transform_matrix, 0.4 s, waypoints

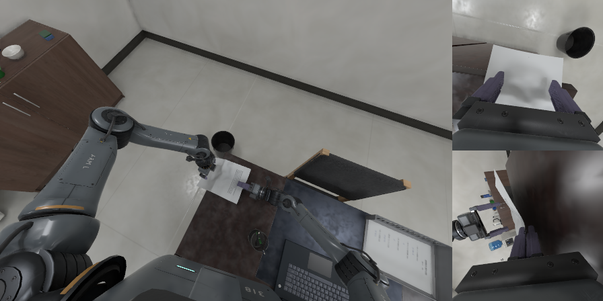R 360 -29 790, 16 89 -42, -7 -41 -91, 6. L 393 163 818, 1 0 -100, 98 -18 1, 94. Base. Head 15 69. Camera 214 14 1656, 35 9 -93, 26 -97 0
right matrix: 0.984 -0.070 0.164 0.360 -0.178 -0.410 0.895 -0.029 0.005 -0.909 -0.416 0.790; gripper: 0.006
left matrix: 0.175 0.985 0.006 0.393 0.985 -0.175 -0.002 0.163 -0.001 0.007 -1.000 0.818; gripper: 0.094
base: 0.000 0.000 0.000
head: 0.260 1.200

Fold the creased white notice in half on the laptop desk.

right matrix: 0.984 -0.076 0.161 0.361 -0.178 -0.420 0.890 -0.021 0.000 -0.905 -0.426 0.790; gripper: 0.000
left matrix: 0.176 0.984 0.003 0.393 0.984 -0.175 -0.003 0.162 -0.002 0.003 -1.000 0.817
head: 0.262 1.200
